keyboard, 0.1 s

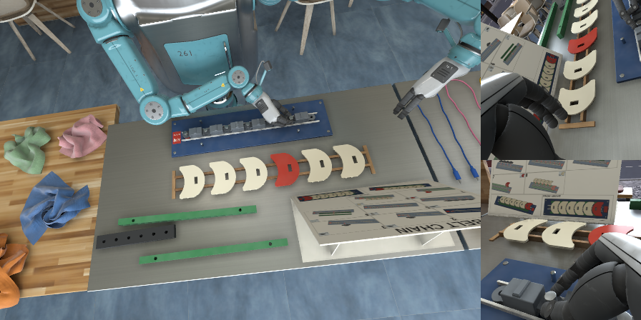R 101 700 430, 71 69 10, 14 -1 -99, 3, tips 16 34 125, 15 60 127, 7 44 68. L 412 582 382, 0 100 0, 75 0 67, 56, tips 15 -11 124, 21 -82 126, 4 -83 125. Base. Camera 736, -9 93 37, 100 10 0

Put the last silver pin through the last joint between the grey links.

R> z2 index 0 1 0
